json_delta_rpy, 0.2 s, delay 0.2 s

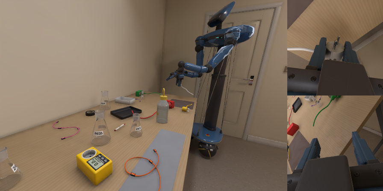R 528 -236 195, 86 26 -44, 5 -90 -43, 67. L 602 74 159, -8 -19 -98, -12 -97 19, 36. Base. Camera 1463 1172 324, -37 -90 -22, -93 37 4

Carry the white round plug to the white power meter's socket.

{"right": {"position": {"x": -1.9, "y": 18.3, "z": 2.6}, "rotation": {"roll": 7.7, "pitch": -4.4, "yaw": -0.5}}, "left": {"position": {"x": 2.8, "y": -45.6, "z": 9.6}, "rotation": {"roll": -2.5, "pitch": 2.2, "yaw": 10.9}, "grip": 0.28}}
